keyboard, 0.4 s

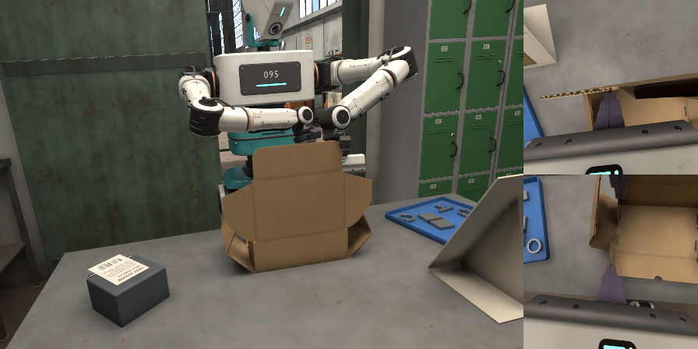R 149 382 995, 16 95 -28, -98 12 -15, 0. L 179 371 814, 1 97 -26, -98 -4 -19, 0. Base. Camera 460, -2 28 96, 100 6 0

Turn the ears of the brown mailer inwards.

R> d3 r7 s19 k7 q2 j4 L> z5
